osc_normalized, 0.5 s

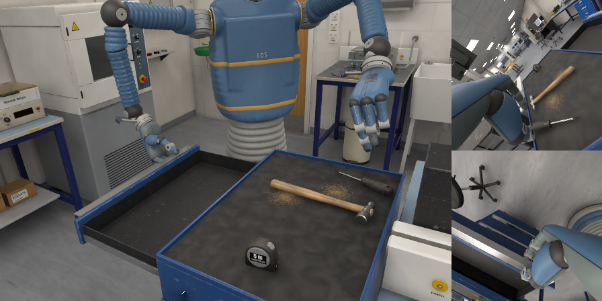R 488 -503 922, 78 62 2, 1 1 -100, 8, tips 27 59 196, 37 96 199, 7 90 197, -22 93 193. L 979 61 1101, 35 6 -94, -66 72 -20, 32, tips 26 -34 198, 27 -116 200, 11 -70 120, -18 -64 107. Camera 1835 -561 1540, -89 18 -42, 22 97 -5

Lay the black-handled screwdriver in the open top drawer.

[-0.005, -0.006, 0.000, 0.000, 0.000, -0.002, 1.00, 0.000, 0.000, 0.000, 0.000, 0.000, 0.000, 0.000, 0.000, 0.000, 0.000, 0.000, 0.000, 0.115, -0.068, -0.213, 0.420, -0.279, -0.247, 0.58, 0.000, 0.000, 0.000, 0.000, 0.000, 0.000, 0.000, 0.000, 0.000, 0.000, 0.000, 0.000]
